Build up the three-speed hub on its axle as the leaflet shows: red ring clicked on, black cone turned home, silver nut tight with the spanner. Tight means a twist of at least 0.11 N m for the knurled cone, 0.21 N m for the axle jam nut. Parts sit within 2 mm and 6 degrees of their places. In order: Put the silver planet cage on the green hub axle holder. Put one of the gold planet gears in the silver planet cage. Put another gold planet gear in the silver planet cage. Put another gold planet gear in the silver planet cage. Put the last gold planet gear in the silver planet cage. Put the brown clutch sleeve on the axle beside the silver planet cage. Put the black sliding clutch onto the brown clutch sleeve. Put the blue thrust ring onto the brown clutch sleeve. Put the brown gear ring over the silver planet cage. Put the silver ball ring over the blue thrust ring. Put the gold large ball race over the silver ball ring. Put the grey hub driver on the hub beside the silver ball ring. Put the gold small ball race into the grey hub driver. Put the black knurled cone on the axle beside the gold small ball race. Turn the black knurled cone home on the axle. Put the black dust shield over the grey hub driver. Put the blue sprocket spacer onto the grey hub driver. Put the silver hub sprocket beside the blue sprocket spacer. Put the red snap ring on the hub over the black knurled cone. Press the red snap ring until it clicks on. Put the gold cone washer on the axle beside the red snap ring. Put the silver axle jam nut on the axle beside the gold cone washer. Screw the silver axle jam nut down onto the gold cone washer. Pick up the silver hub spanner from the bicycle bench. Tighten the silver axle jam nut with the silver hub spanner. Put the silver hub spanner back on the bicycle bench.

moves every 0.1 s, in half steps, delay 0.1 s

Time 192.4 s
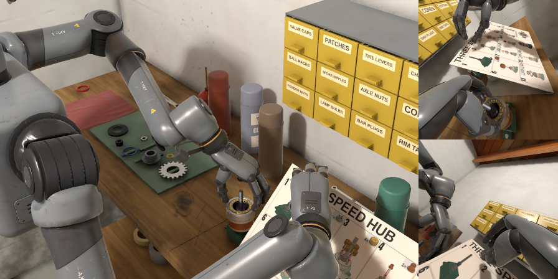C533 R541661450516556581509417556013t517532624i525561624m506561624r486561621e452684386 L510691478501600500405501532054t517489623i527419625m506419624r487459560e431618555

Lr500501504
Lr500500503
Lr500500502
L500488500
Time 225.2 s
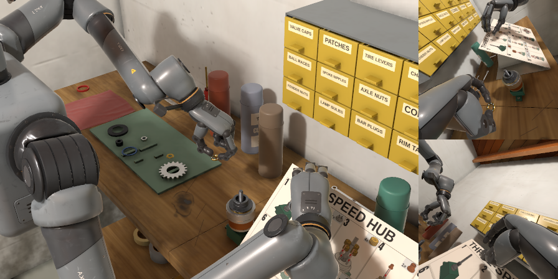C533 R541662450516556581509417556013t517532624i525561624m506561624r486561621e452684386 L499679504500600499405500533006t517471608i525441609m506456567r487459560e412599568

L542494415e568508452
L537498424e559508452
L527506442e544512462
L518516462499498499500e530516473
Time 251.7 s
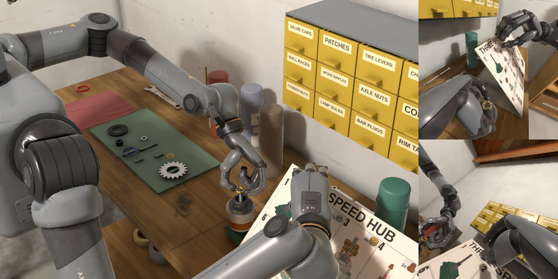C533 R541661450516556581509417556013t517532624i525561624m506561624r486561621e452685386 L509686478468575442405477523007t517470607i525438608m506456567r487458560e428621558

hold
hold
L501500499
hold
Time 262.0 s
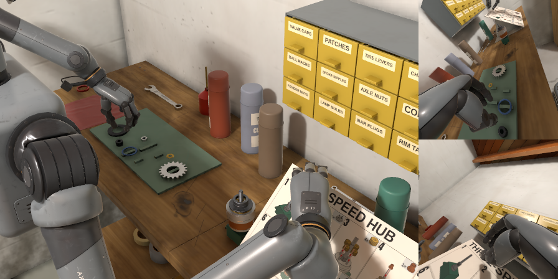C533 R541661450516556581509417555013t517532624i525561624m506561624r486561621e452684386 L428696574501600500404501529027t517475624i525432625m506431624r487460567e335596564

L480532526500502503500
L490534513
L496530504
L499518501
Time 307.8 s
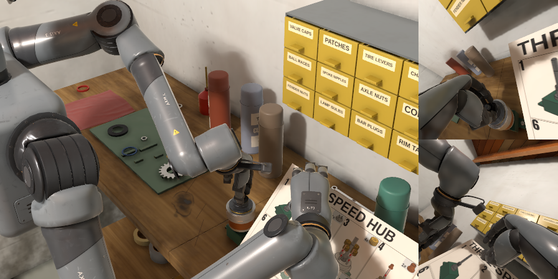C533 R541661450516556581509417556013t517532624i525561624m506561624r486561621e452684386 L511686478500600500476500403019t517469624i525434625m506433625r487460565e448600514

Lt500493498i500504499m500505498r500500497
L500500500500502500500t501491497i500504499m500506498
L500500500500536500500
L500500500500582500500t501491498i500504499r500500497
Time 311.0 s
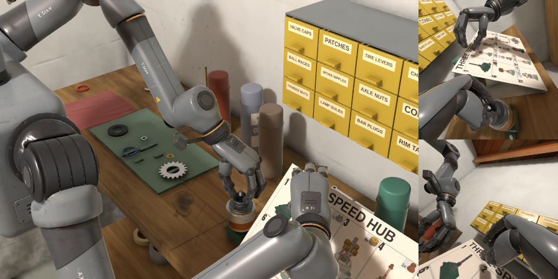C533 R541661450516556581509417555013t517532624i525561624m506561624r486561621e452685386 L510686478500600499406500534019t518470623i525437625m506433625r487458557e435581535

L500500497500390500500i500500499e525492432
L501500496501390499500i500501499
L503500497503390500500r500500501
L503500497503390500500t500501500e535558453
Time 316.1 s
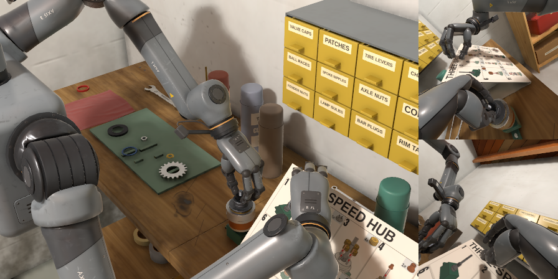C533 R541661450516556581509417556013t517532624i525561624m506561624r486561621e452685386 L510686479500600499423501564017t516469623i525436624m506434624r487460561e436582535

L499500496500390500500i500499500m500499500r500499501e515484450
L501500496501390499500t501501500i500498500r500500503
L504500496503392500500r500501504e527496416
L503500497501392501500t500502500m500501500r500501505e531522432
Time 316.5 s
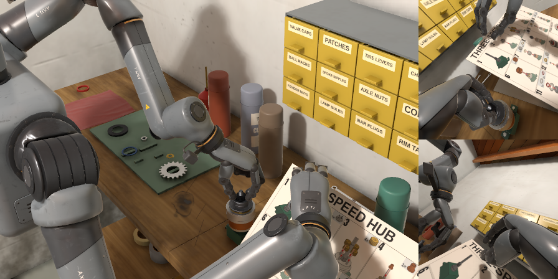C533 R541661450516556581509417556013t517532624i525561624m506561624r486561621e452684386 L510686479501600499401500486019t517471624i525436624m506434624r487459561e438579527

L501502499500390500500r500501504e537560460
L500504500500390500500r500500503e540588474
L500502500501390501500e537604474
L499502499501418501500e525584477
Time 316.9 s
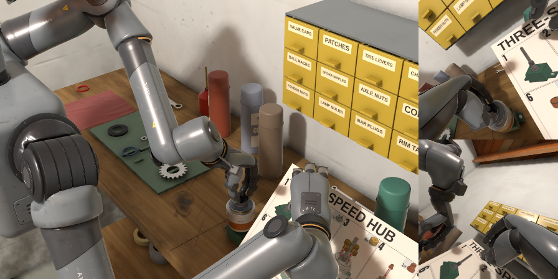C533 R541662450516556581509417556013t517532624i525561624m506561624r486561621e452684386 L511686478501600499443500418021t517472624i525434625m506435624r487460566e445590518

L497504497501464501500
L499502499501492501500
Lt500499500i500501500
Lt500495500i500505500m500504500
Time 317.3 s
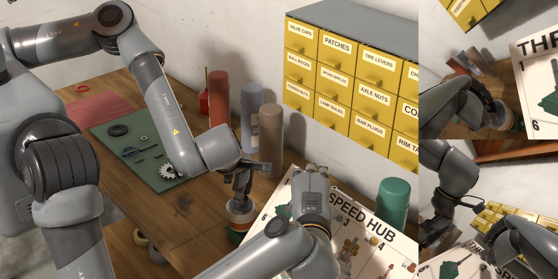C533 R541662450516556581509417556013t517532624i525561624m506561624r486561621e452684386 L511686478500600501477500403021t517472624i525434625m506435624r487460567e448600515

L500502500
Lt500495500i500505500m500504500
Lt500501500i500500499m500501501
Lt501487496i499507497m500504498r500500499
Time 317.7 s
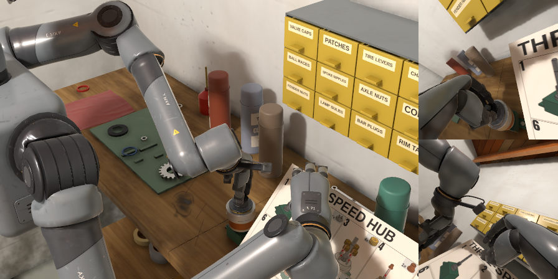C533 R541661450516556581509417556013t517532624i525561624m506561624r486561621e452684386 L511686478500600501476501403016t517470624i525437625m506438624r487460567e448600514

Lt503476492i499512496m500509496r500500497
Lt504469487i499516495m500513494
Lm500513494r500500497
L501502501500528500500t503471487i499516494m500514493r500500497
L501502501500574500500r500500497
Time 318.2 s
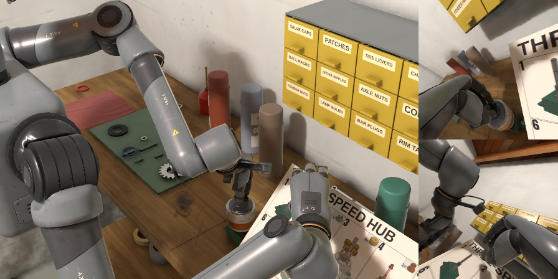C533 R541661450516556581509417555013t517532624i525561624m506561624r486561621e452684386 L510686478500600501477501403011t517467623i525439624m506439624r487460564e448600514

L499502501499602501500m500514494r500500497e475458571
L499502501499610501500
L499502501500612500500i499514495r500500497e463470576
L499502501500612500500
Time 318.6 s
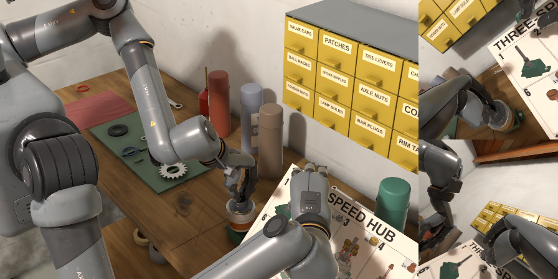C533 R540661450516556581509417555013t517532624i525561624m506561624r486561621e452684386 L510686478500600500422500438011t516467623i525440624m506439624r487460560e444593527

L499502501500612500500e461486568
L500502503500612500500r500499498
L500502503500606503500
L500504503500598503500
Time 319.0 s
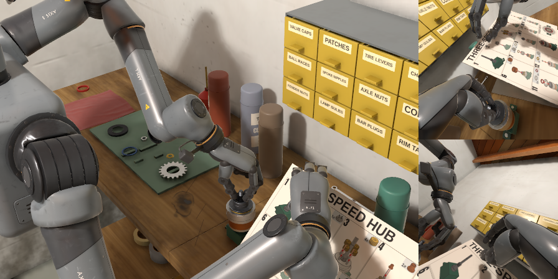C533 R540661450516556581509417555013t517532624i525561624m506561624r486561621e452685386 L510686478501600500401501517011t516467623i525440624m506439624r487459558e436589541

L500504500500594500500r500498499
L503502500499594499500e525450398
L503500500501594499500e529494425
L503500500503598500500e532540467
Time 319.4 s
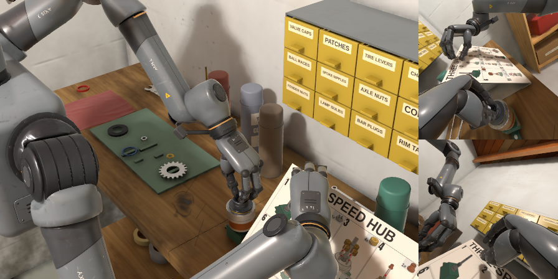C533 R540661450516556581509417556013t517532624i525561624m506561624r486561621e452684386 L510686478501600499437502578011t516468623i525441624m506440624r486457556e437579529

L501500501501602501500t505469487e535574493
L501502504503572503500e524562499
L501502504503530503500
hold
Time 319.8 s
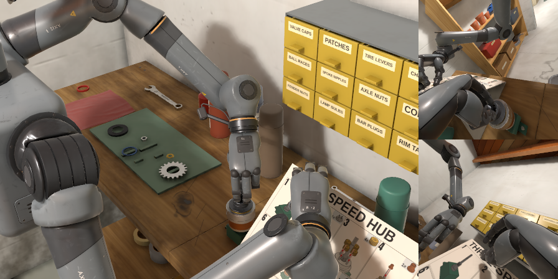C533 R541662451516556581509417556013t517532624i525561624m506561624r486561621e452684386 L510686479500600499498501600011t516467623i525441624m506440624r486457556e443590526

hold
Lt504474490i499512496m500511495
Lt501489497i500505499m500505498
Lt500501500i500499500m500500499
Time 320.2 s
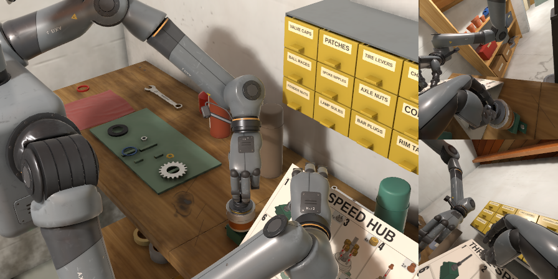C533 R541661450516556581509417556013t517532624i525561624m506561624r486561621e452684386 L510686479500600499501501600011t517467623i525441624m506440624r486457556e444591525

Lt500501500m500499500
Lt500501500i500498500m500499500
Lt500502500i500497500m500498500
Lt500503500i500496500m500497500
Li500496500m500497500
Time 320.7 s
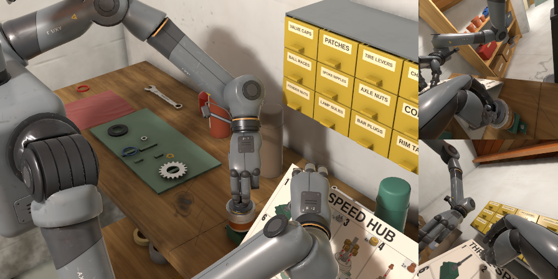C533 R541661450516556581509417555013t517532624i525561624m506561624r486561621e452684386 L510686479500600500501500600016t516471624i525438624m506437624r486457556e443591525

L500502500i500496501m500497500
hold
Li500497501
Li500496500m500501500
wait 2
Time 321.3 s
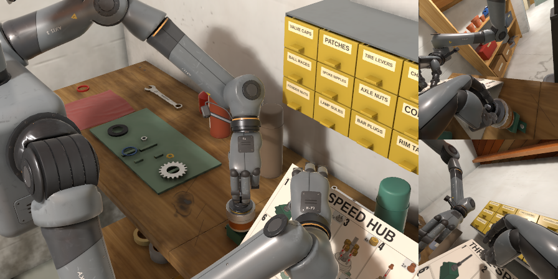C533 R541661450516556581509417556013t517532624i525561624m506561624r486561621e452684386 L510686479500600500501500600021t516473624i525436624m506434624r486457556e443591525

Li500500501
L500502500500496500500i500502500
L500502500500462500500i500503500e486488531
L500502500499420499500
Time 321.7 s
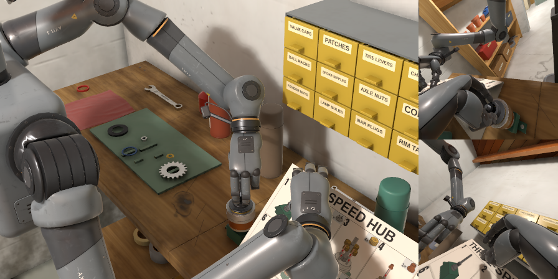C533 R541661450516556581509417555013t517532624i525561624m506561624r486561621e452684386 L510686479500600500500500600022t516473624i525434625m506436624r486457556e443591526

L500500500499396499500
L499500499500390500500
L499500499500390500500m500499501
L500500497501390499500
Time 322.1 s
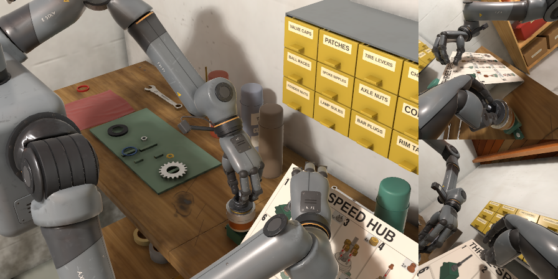C533 R540661450516556581509417556013t517532624i525561624m506561624r486561621e452684386 L510686479500600499435500576021t516473624i525436624m506436624r486457556e437583534

L501500499501388499500m500499501
L500500500500390500500
L500500500500390500500
L501502499501388499500e528502421
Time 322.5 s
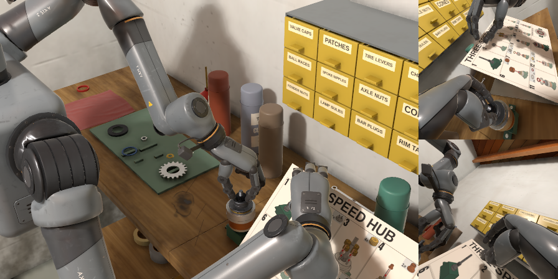C533 R541661450516556581509417555013t517532624i525561624m506561624r486561621e452684386 L510686478500600499400500504021t516473624i525436624m506435624r486457556e437580531

L501502499501388499500e532524428
L501502499501390501500e537560457
L501502499501390501500e540590472
L500502500500394500500e537608477
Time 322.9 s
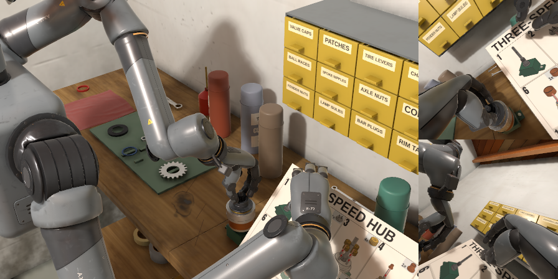C533 R541661450516556581509417555013t517532624i525561624m506561624r486561621e452684386 L511686478501600500430500428021t516473624i525436624m506435624r486457556e443586518

L497502500501428501500e520582489
L497502500501470501500
hold
L496502499t500498500i500501500r500502507
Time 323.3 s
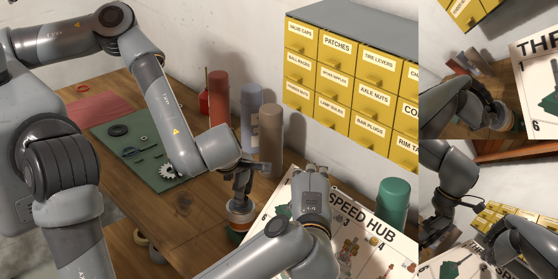C533 R541662450516556581509417556013t517532624i525561624m506561624r486561621e452685386 L511686478500600501476501403021t516473624i525436624m506435624r486457556e448601515

Lt500494500i500504500r500503511
hold
Lt500495500i500499500
Lt501493498i500503499m500503499r500500501
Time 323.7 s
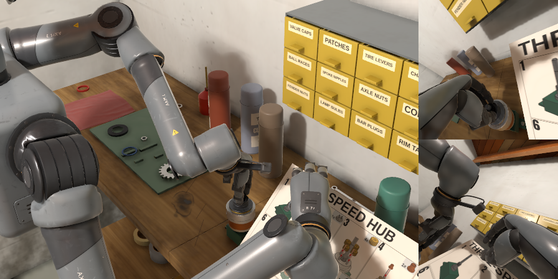C533 R541661450516556581509417556013t517532624i525561624m506561624r486561621e452684386 L510686478500600501477501403017t516470624i525437625m506436624r487460565e448601515

Lr500500498
L501502501499504501500t501491497i500506499m500505499
L501502501500538500500r500500497
L501502501500580500500t501490497i499507498
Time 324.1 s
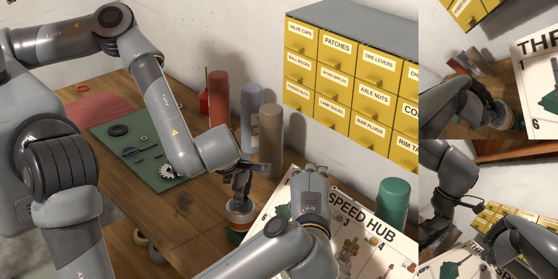C533 R541661450516556581509417555013t517532624i525561624m506561624r486561621e452684386 L510686478500600501476501403015t516468623i525437625m506438624r487460565e448601515

L500500503500604500500t501489497m500503499r500499498e473458572
L500500503500610500500
L499500501499612501500t501487496i499508498m500503499r500499498e462470578
L499500501499610501500
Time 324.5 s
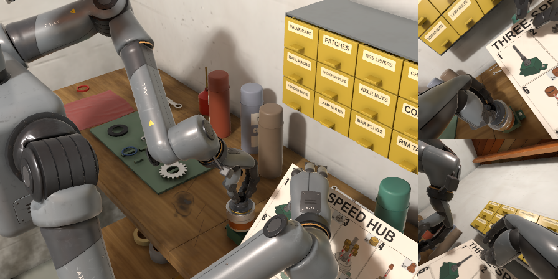C533 R540661450516556581509417555013t517532624i525561624m506561624r486561621e452684386 L510686478500600501419501441013t517468623i525437625m506439624r487459563e443594529

L499500501500610500500t501485495i499509497m500504498r500500498e461486565
L500500503500610500500
L501502501499604501500t500483495i499511496m500505498e480472514
L500502500499594501500
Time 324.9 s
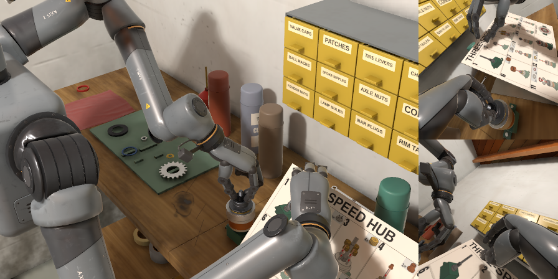C533 R540661450516556581509417555013t517532624i525561624m506561624r486561621e452684386 L510686478500600501402500520013t517467623i525437625m506439623r487459561e436590543

L500502500500586500500t501481494i499512496m500506498r500500499
L504500499499584499500e522450401
L504498499499584499500t501480493i499514496r500499499e525494429
L503498500501592501500t501478492m500506497r500499499e530538470
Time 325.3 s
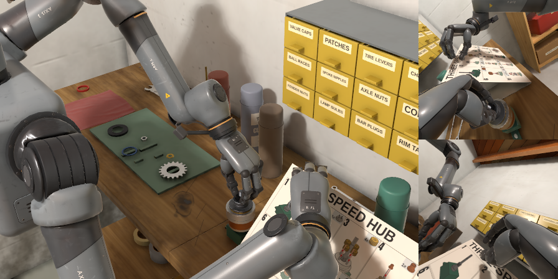C533 R540661450516556581509417556013t517532624i525561624m506561624r486561621e452684386 L510686479501600499436501577012t517468624i525438625m506440623r487459560e437579530

L501500499501604501500t501477491e535574496
L500500503501580501500t502476491i499513495m500507497r500500499e527566501
L500500503501536501500t502475490i499514495
Li499516494m500509496r500500499
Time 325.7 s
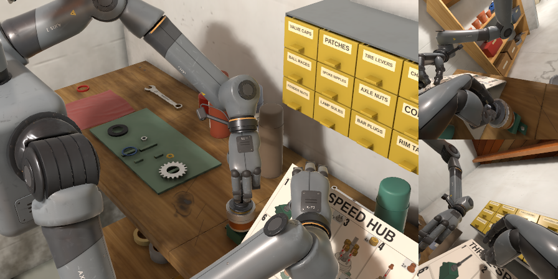C533 R541662451516556581509417556013t517532624i525561624m506561624r486561621e452684386 L510686479500600499497501600012t517467623i525437625m506440624r487458559e443590527

Lt502475490i499517494
Li499516494
Lt501488496i499508497m500504498
Lt500501500i500499500m500499500
